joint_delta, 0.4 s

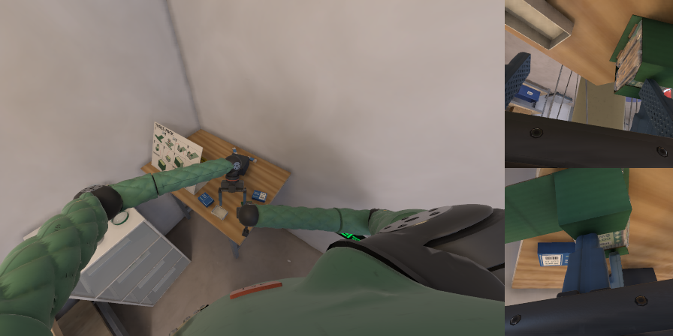R joints 14 42 -59 128 0 -92 84, 516 -170 920, 50 -18 -85, 33 94 0, 0. L joints 63 11 -97 84 91 -97 -125, 581 -106 926, -51 24 -82, -37 -93 -4, 110. Torso joints 942. Base. Camera 135 -33 1699, 61 -25 -75, -38 -93 0

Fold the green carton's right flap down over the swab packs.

R499500500495502504500501 L493498497493498502498500 B500500500
